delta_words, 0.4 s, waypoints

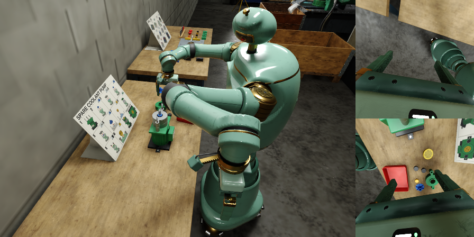R -46 655 1037, 0 100 0, -99 0 16, 100. L 126 493 308, 0 100 0, 10 0 99, 110. Base. Camera 853, 1 63 78, 100 -2 0

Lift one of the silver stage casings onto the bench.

R left 25 up 57 near 128 tipaway 0 L right 0 tipaway 0 B500500500
